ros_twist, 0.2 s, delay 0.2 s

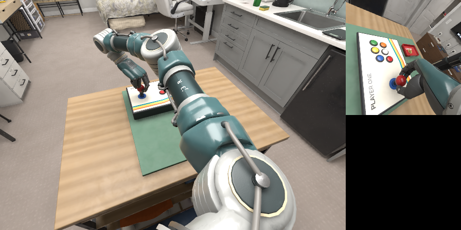R 539 -466 118, 0 0 -100, -99 -16 0, 27, tips 16 25 124, 24 68 126, 6 66 125, -10 43 56, -22 42 51. Head -56 47. Camera 98 -70 557, 37 -56 -74, -83 -55 0

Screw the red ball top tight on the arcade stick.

twist: {linear: {x: 0.004, y: -0.008, z: -0.003}, angular: {x: 0.00, y: 0.00, z: 0.08}}
gripper: {position: 0.028}
thumb: {thumb_x: -0.007, thumb_y: -0.042, thumb_z: 0.006}
index: {index_x: 0.000, index_y: 0.030, index_z: 0.005}
middle: {middle_x: 0.000, middle_y: 0.020, middle_z: 0.005}
ring: {ring_x: 0.000, ring_y: 0.000, ring_z: 0.000}
little: {little_x: 0.000, little_y: 0.000, little_z: 0.000}
head: {pan: 0.00, tilt: 0.00}
